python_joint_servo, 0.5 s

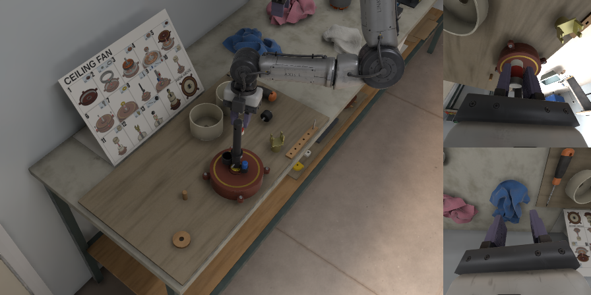R joints -39 11 -48 133 -22 -98 84, 60 -56 248, 0 0 -100, 67 74 0, 45. L joints -12 28 -21 110 11 -86 81, 308 289 158, 9 14 -99, -80 60 1, 24. Torso joints 670. Base. Camera 615 1105 1105, -19 -60 -78, -96 30 0
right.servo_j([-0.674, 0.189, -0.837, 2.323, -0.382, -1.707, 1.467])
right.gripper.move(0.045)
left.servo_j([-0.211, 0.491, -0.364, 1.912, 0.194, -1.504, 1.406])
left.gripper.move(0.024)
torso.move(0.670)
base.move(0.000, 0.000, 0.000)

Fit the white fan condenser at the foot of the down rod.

right.servo_j([-0.674, 0.189, -0.836, 2.322, -0.381, -1.706, 1.467])
left.servo_j([-0.068, 0.312, -0.211, 1.735, 0.031, -1.694, 1.821])
left.gripper.move(0.000)
